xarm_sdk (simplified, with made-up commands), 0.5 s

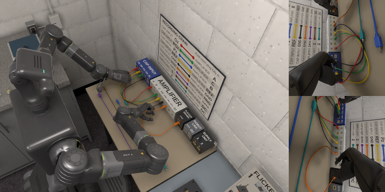R 468 6 75, 55 -44 -70, 68 73 8, 10, tips 15 29 124, 15 65 125, 6 43 74, -10 40 66, -21 39 59. L 467 320 75, 52 40 -75, -65 76 -5, 10, tips 15 -29 124, 16 -65 125, 7 -43 74, -10 -40 66, -21 -39 60. Base. Camera 80 -592 1209, 30 52 -80, 87 -49 0
right.set_servo_cartesian([467.6, 6.3, 75.3, 173.9, 44.9, 132.5])
right.set_gripper_position(89)
right.move_thumb(14.9, 28.9, 124.5)
right.move_index(15.1, 64.6, 125.5)
right.move_middle(5.9, 43.3, 73.7)
right.move_ring(-9.9, 40.0, 65.7)
right.move_little(-21.4, 39.3, 59.2)
left.set_servo_cartesian([467.2, 320.1, 74.7, -176.5, 41.1, -136.9])
left.set_gripper_position(85)
left.move_thumb(15.2, -29.3, 124.2)
left.move_index(15.7, -64.7, 124.8)
left.move_middle(6.6, -43.2, 73.8)
left.move_ring(-9.9, -40.2, 66.2)
left.move_little(-21.3, -39.0, 59.7)
base.move(0.0, 0.0, 0.0)

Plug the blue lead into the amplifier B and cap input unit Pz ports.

right.set_servo_cartesian([413.2, -103.9, 75.5, 174.6, 45.0, 114.7])
right.set_gripper_position(87)
right.move_thumb(15.5, 28.9, 124.5)
right.move_index(15.2, 64.9, 124.8)
right.move_middle(5.7, 43.4, 73.9)
right.move_ring(-9.9, 40.1, 65.8)
right.move_little(-21.2, 39.3, 59.2)
left.set_servo_cartesian([412.8, 276.9, 75.4, -176.7, 43.0, -117.3])
left.set_gripper_position(86)
left.move_thumb(15.3, -29.6, 124.2)
left.move_index(15.7, -64.9, 124.8)
left.move_middle(6.5, -43.3, 73.2)
left.move_ring(-9.9, -40.1, 65.4)
left.move_little(-21.1, -39.1, 59.8)
base.move(0.1, 0.0, 0.0)
